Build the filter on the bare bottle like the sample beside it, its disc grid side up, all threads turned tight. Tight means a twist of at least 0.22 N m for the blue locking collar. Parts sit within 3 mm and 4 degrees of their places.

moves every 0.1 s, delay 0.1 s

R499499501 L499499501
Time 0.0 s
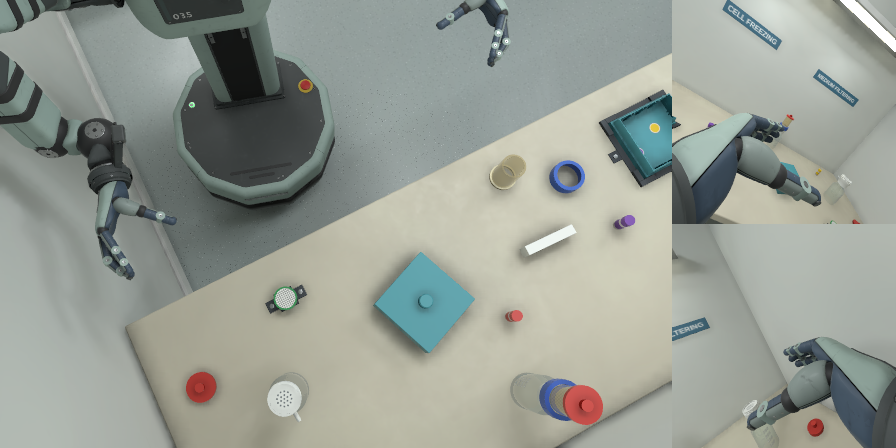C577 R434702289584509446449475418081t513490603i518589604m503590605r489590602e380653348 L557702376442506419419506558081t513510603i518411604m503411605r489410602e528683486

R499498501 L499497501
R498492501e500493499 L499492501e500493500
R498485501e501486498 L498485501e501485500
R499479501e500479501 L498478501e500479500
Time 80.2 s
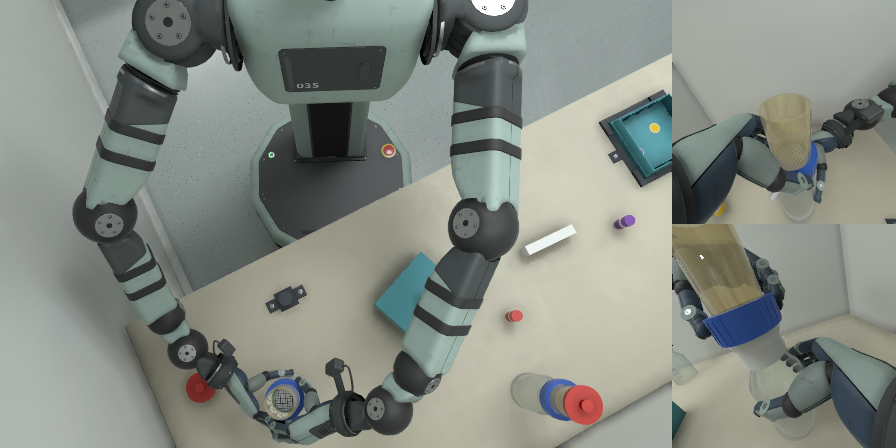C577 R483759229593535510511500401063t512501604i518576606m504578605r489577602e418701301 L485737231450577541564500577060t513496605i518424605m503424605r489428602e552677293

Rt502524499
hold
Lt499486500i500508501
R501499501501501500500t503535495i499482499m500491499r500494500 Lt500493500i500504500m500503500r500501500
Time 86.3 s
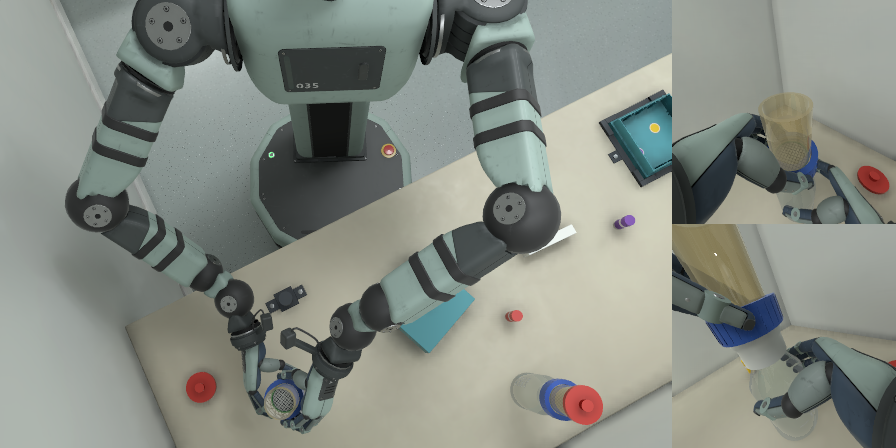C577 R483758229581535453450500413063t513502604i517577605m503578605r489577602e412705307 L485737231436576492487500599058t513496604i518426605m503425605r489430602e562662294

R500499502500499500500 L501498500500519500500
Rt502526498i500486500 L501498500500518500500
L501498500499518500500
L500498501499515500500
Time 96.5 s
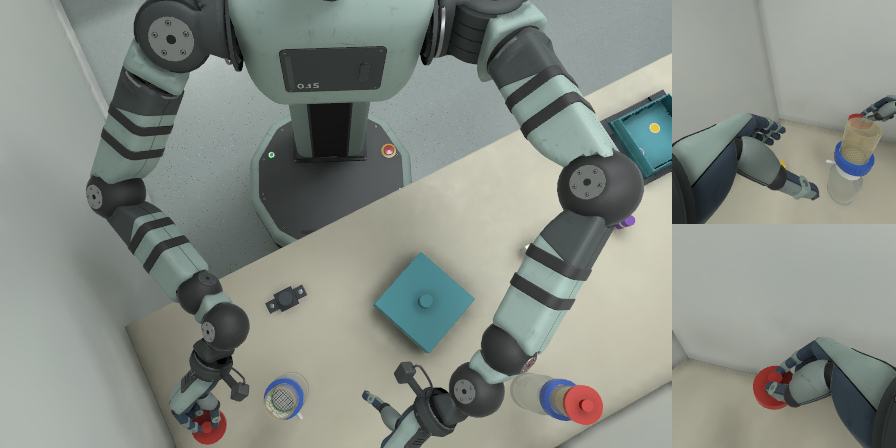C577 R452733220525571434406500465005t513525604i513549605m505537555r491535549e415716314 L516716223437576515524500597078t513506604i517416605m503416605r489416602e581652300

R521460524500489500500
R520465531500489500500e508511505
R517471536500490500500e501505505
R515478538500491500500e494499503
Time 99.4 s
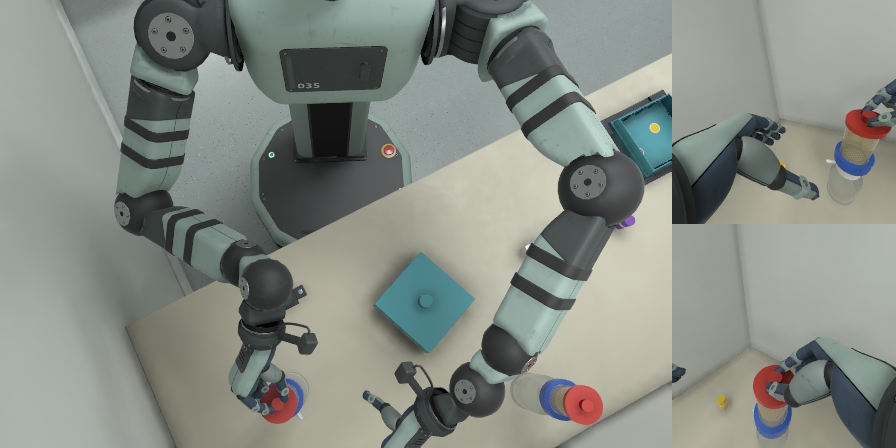C577 R482712231543571445421499438005t512526604i514550606m505538552r491536546e426716307 L516716223437576515524500597078t513506604i517416605m503416605r489416602e581652300

R499503501
hold
hold
Rt502515495
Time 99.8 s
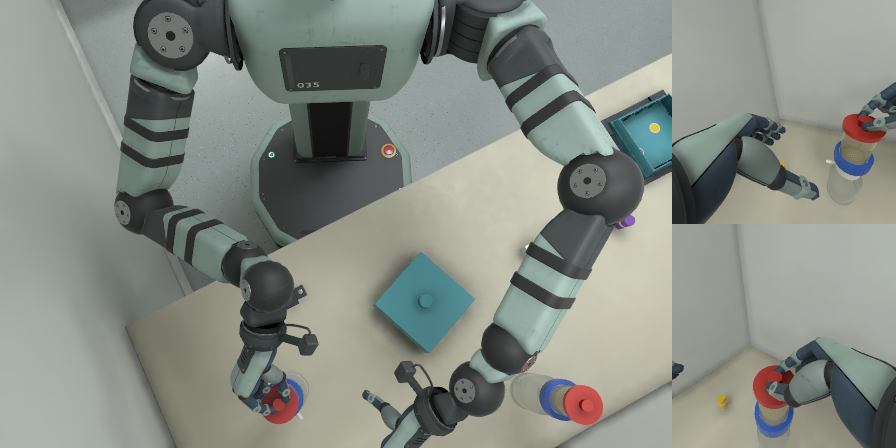C577 R482714230543571444421499438005t513526604i514550606m505538552r491536546e426716308 L516716223437576515524501597078t513506604i517416605m503416605r489416602e581652300

Rt501507498i500492497
Rt499500500i500501500
Rt499500500
Rt500499500
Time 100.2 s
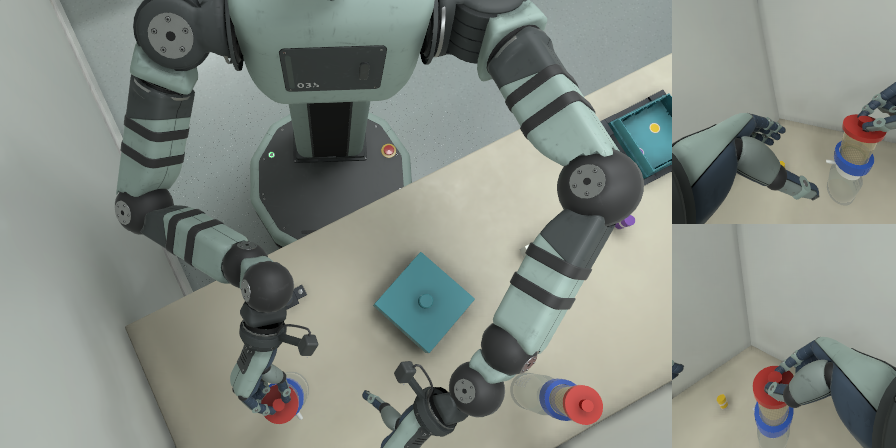C577 R482714230543571444421499438007t513525604i514551606m505538552r491536546e426716308 L516716223437576515524501597078t513506604i517416605m503416605r489416602e581652300

Ri500501500
R500500501t499498500
Rt499495500i500506500m500500501r500500501
Rt499490500i499509500m500499505r500499504
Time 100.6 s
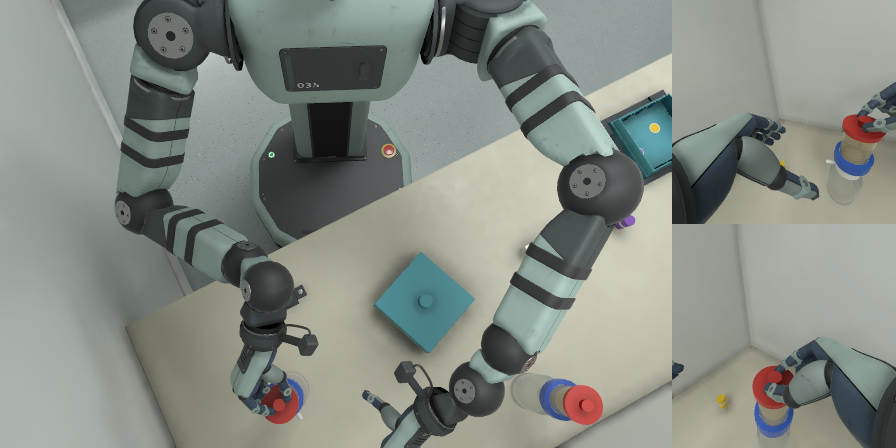C577 R482714230543571444421499438009t514523604i514553606m505538552r491536546e426716308 L516716223437576515524501597078t513506604i517416605m503416605r489416602e581652300

Rt499486500i499511500m500498506r500497505
Rt498487499m500499506r500498506
Rt498490499m500500505
Ri499503499r500500503
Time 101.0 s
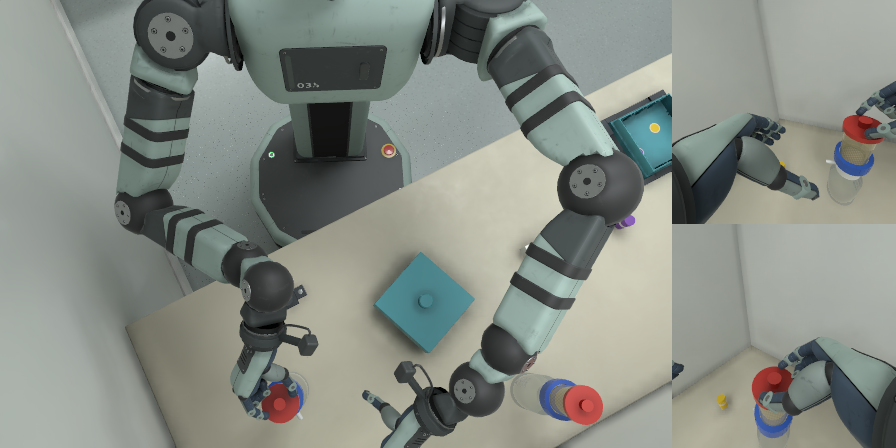C577 R482714230543571444421499438027t513510604i513564606m505536559r491534552e426716308 L516716223437576515524501597078t513506604i517416605m503416605r489416602e581652300

R498494504t499500500i499501499m500500502r500500502
R495485508t500505501m500500501
R490478513t501507501m500500501r500500501
R486475519
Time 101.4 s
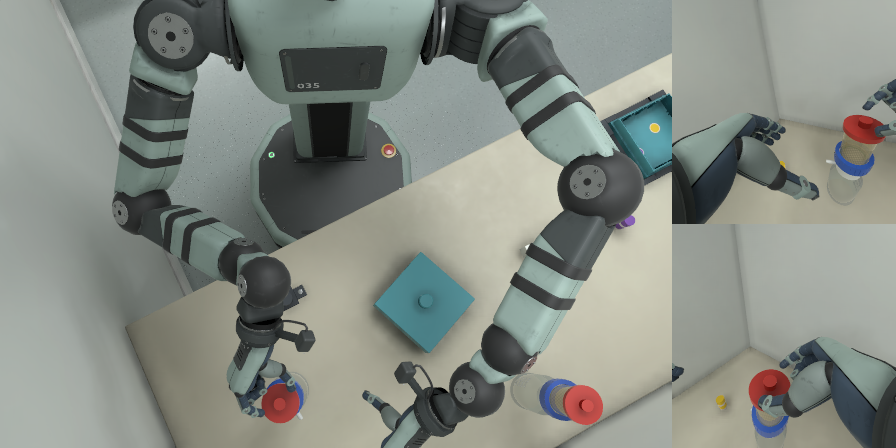C577 R481710232543571444421499438028t512510604i512565605m505536562r491534555e425716308 L516716223437576515524500597078t513506604i517416605m503416605r489416602e581652300

R484476522
R484477521e488492499
R486480518e488489497
R489483516e489488497
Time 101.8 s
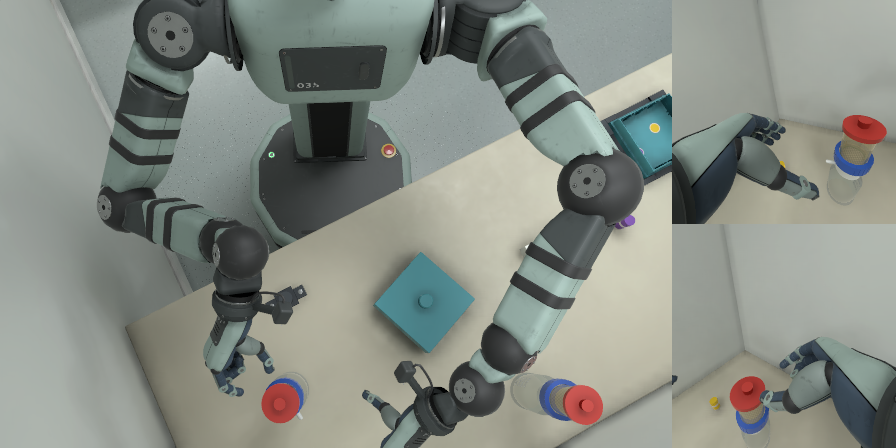C577 R474700241543571444421499438024t513514605i512565605m505536562r491534555e420713308 L516716224437576515524501597078t513506604i517416605m503416605r489416602e581652300

R493488511e493491498
Re498496499
R500499502
hold
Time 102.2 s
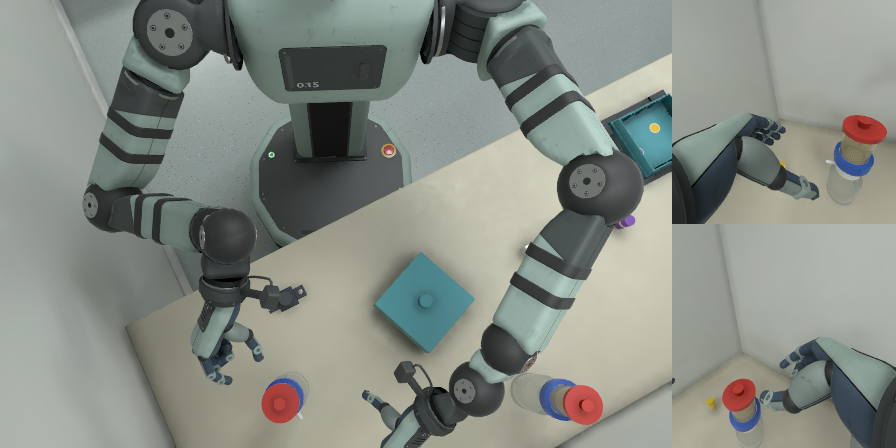C577 R471696244543571444421499438024t513514605i512565605m505536562r491534555e417709307 L515716223437576515524501597078t513506604i517416605m503416605r489416602e581652300

hold
hold
hold
hold
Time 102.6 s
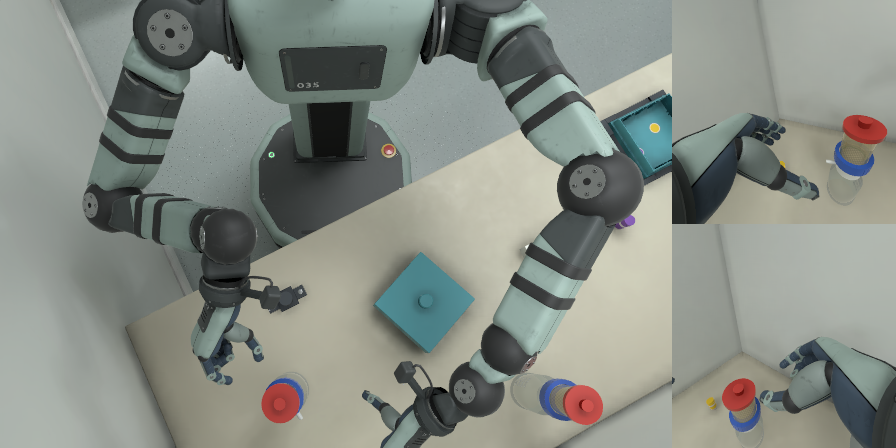C577 R471696244543571444421499438024t513514605i512565605m505536562r491534555e417709307 L515716223437576515524500597078t513506604i517416605m503416605r489416602e581652300

hold
hold
hold
hold
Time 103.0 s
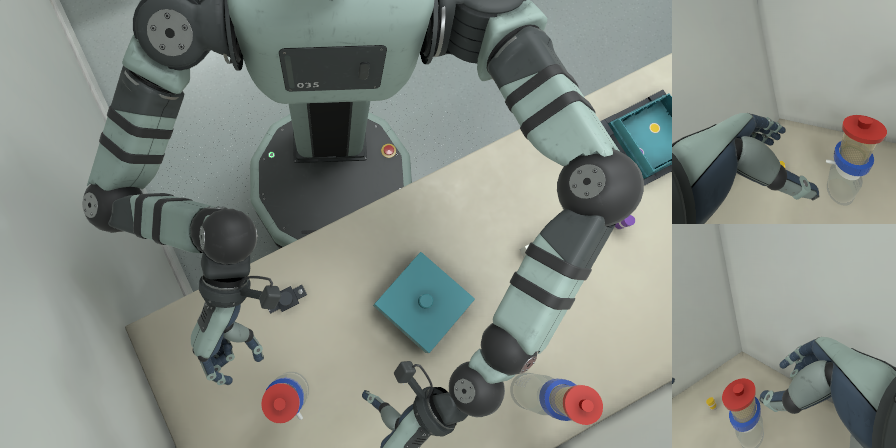C577 R471696244543571444421499438024t513514605i512565605m505536562r491534555e417709307 L515716223437576515524500597078t513506604i517416605m503416605r489416602e581652300

done
